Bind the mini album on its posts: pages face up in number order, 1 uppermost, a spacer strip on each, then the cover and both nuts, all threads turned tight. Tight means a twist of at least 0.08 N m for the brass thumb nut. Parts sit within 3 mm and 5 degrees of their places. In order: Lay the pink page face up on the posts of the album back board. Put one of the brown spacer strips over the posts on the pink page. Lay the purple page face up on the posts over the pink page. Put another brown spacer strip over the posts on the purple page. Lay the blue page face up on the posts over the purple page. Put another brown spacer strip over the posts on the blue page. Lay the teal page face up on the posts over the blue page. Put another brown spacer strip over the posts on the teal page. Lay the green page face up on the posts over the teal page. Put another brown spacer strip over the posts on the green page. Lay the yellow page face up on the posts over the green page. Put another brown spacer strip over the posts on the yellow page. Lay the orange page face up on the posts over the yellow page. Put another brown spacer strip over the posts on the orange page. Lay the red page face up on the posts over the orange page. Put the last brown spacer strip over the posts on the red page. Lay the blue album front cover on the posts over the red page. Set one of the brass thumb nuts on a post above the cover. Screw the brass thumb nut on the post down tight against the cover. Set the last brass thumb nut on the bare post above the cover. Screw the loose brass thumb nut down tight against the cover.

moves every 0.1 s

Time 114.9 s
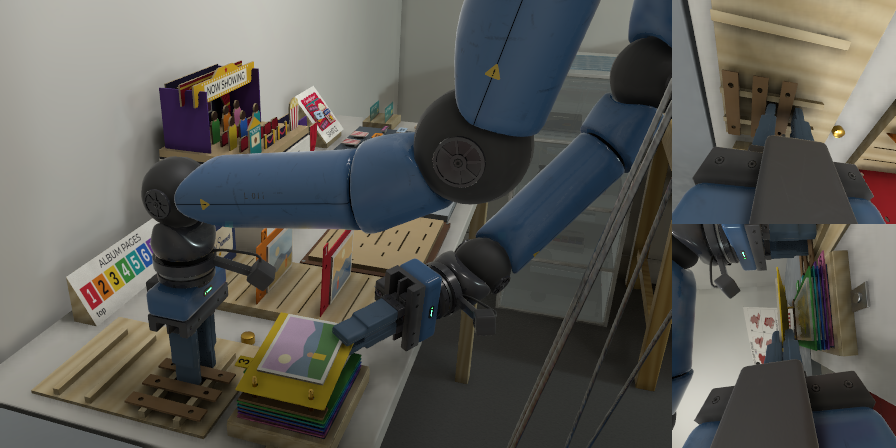C524 R504609406421509439498599517005e601545460 L461625412500600500532500595025e532543382

R500507500
R500504500
hold
hold
hold
R500500500500500500510 L500500500500500500475
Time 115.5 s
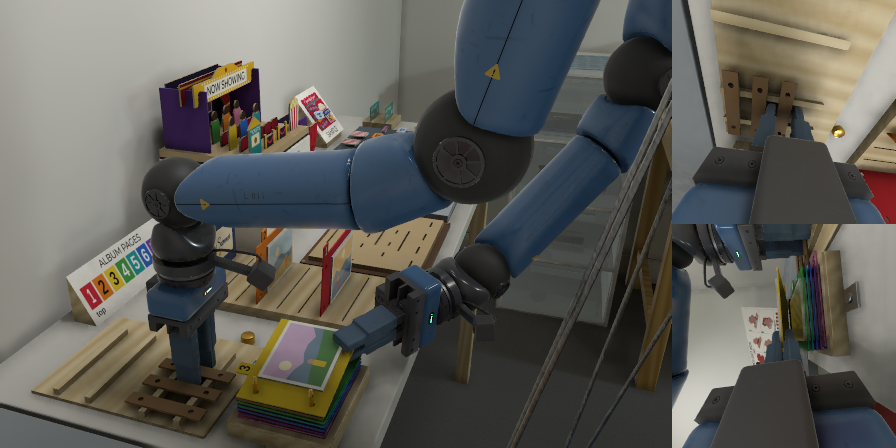C524 R504611406421509439498598517005e599545460 L461625412500600500532500595025e532543382

R500500500500500500508
hold
hold
hold
hold
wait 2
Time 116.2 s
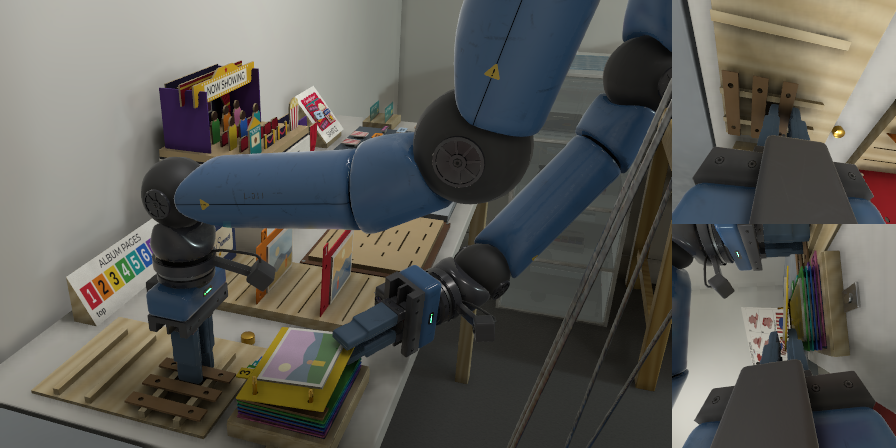C524 R504611406421509439498599517013e599545460 L461625412500600500532500595017e531543382

R504499503 L500492500
R509498506 L501483499
R514498510 L505471496
R516498512 L510464492
R515498511 L518470483
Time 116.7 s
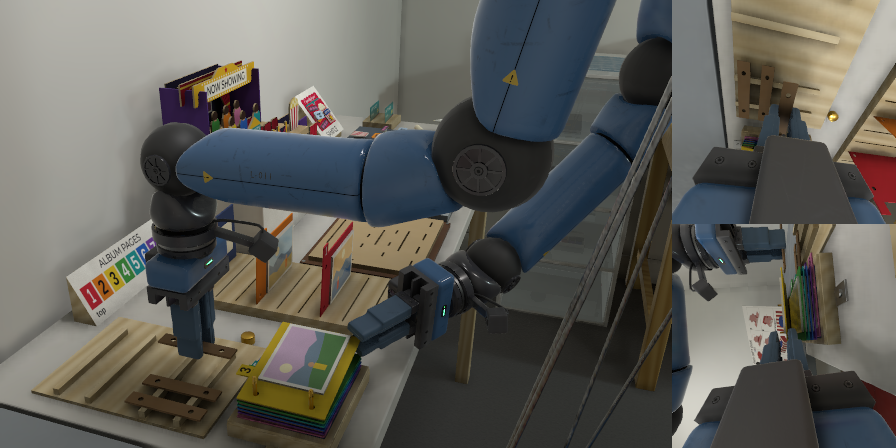C524 R509610410421509439498599517013e606546462 L463614410500600500532500595017e537544380

R511498508 L526482475
R505499504 L531493470
L533499469
R500500500 L531502470
L527502475
